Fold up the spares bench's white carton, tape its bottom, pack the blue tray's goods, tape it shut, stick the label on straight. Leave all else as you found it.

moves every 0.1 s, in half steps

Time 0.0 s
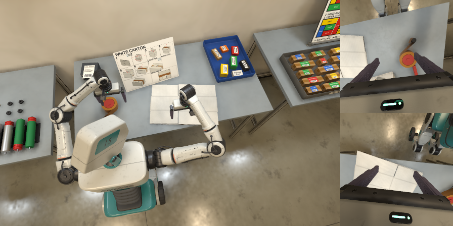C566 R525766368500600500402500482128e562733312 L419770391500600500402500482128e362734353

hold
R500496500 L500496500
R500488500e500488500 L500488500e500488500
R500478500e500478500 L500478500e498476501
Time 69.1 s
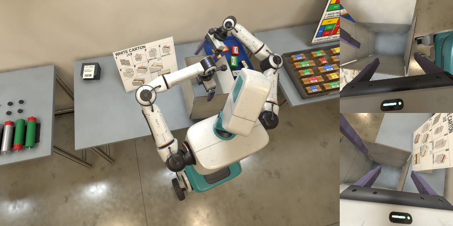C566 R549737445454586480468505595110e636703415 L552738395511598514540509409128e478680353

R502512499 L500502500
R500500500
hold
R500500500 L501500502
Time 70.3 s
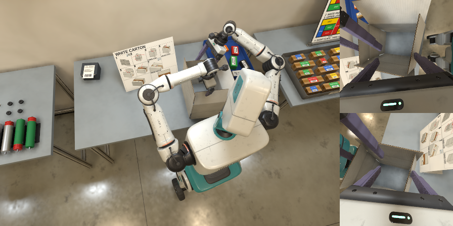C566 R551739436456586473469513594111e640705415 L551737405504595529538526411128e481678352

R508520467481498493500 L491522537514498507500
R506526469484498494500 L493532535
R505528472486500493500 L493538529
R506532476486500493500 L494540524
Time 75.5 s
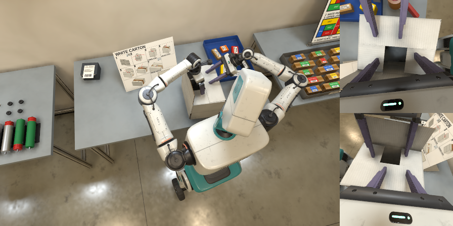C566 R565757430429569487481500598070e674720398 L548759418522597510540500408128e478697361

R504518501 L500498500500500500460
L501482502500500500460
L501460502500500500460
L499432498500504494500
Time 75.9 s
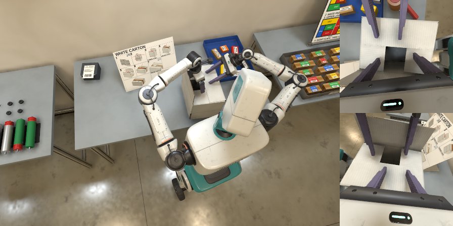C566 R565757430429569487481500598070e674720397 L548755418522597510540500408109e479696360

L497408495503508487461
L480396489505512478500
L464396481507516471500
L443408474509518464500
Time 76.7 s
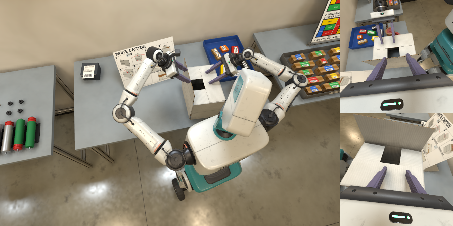C566 R565757430429569487481500598070e674720397 L526724409566574513520500402070e450706340

L474568505505502474500
L506570509503500487500e485546483
Re501496502 L523560508499500496500
L540524510497500505500
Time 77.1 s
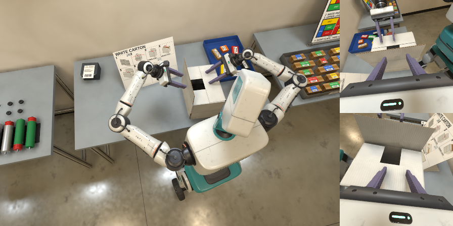C566 R565757430429569487481500598070e674720397 L525738410575565515519500402070e445717335

L553496511497500511500
L555492512495500522500
L553498513495500528500
L553506513494498531500
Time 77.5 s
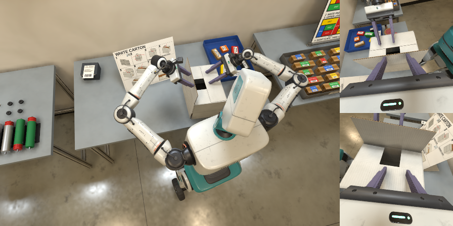C566 R565757430429569487481500598070e674719397 L537738412565575512518500402070e453709345

L554516508494498531500
L559530497494496531500
L562540484494490531500
L558540476492482531500
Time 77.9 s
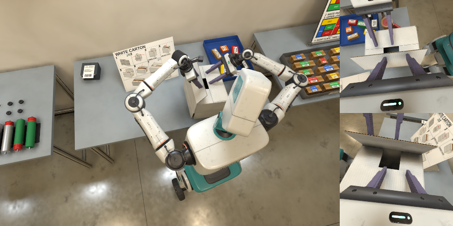C566 R565757430430570487481500598070e674719397 L549742412545589510523500403069e466699354

L552538472492476531500
L550542470489474530500
L546548471487474528500
L539556475486472526500
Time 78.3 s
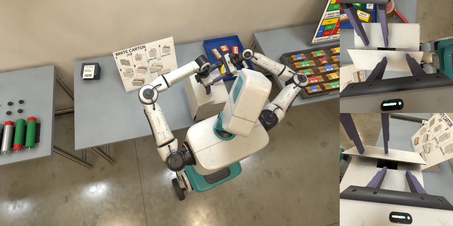C566 R565757430430570486481500598070e674719397 L559751406520597509540500409069e482690360

L532558479486474526500
L519538487491484515500
hold
L502506499
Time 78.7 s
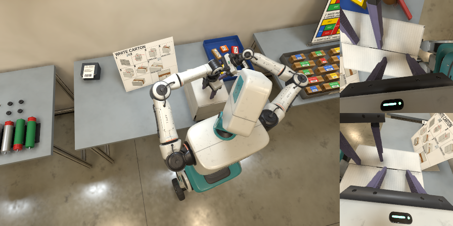C566 R565757430430570486481500598070e674719397 L563758403507600505552501414070e493689363

hold
hold
L516504504
L526504505
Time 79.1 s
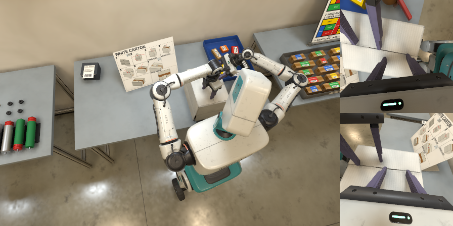C566 R565757430430570486481500598070e674719398 L564758403507600505551500414070e494689363

L531502506500500500500
L529502507
L520504505
hold
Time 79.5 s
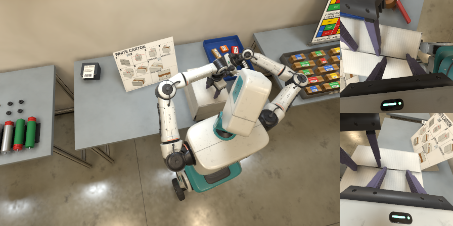C566 R565757430430570487481500598070e674719397 L569758404506600505551501414070e499689364

hold
hold
L501506502
L501510502
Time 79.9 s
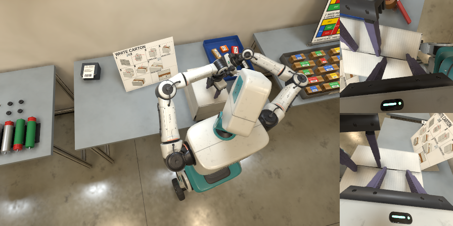C566 R565757430430570487481500598070e674719397 L569758404506600505552501414070e499689364

L502512501
L501512502
hold
hold
R522484505501500498490 L501512502
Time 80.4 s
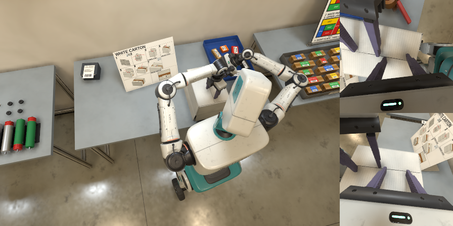C566 R565757430430570487481500598070e674719398 L569759404507600505552501414070e499690364

R544454509 L501514502
R571436512508502492500
R594444510512506482500
R591464507492530477500
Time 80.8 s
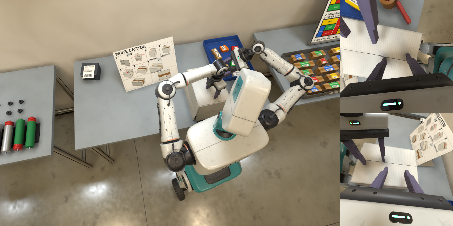C566 R579746432434575492483496598060e680716392 L569759404507600505552500414070e499690364

R582486503471556475500
R575502501465568476500
R574512499465570478500
R572522497468572480500
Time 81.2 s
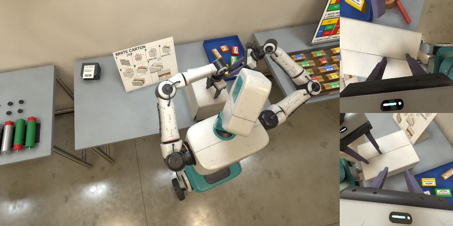C566 R596745431447585501531518593060e685715384 L569759404507600505552500414070e499690364

R569532496470574479500
R567540495472574481500
R565546495476574480500
R560554492480574480500
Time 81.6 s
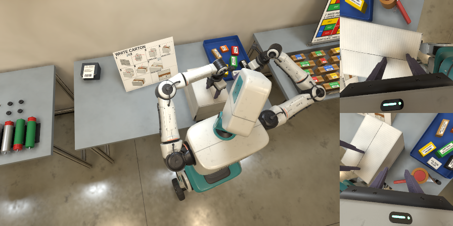C566 R611753430463593509579526556060e689717378 L569759404507600505552500414070e499690364

R554562492483576482500
R549568491487576481500
R545574492489576480500
R541580489493576481500
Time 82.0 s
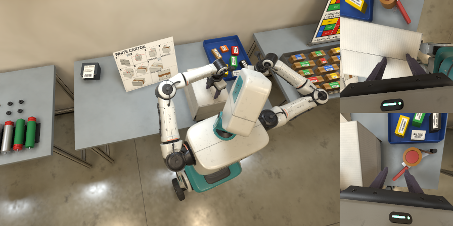C566 R622768428484598514599516500060e692718373 L569759404507600505552500414070e499690364

R534586489497576482500
R527590491501570481500
R520592490503558481500 L501514502
R512582493505534486500
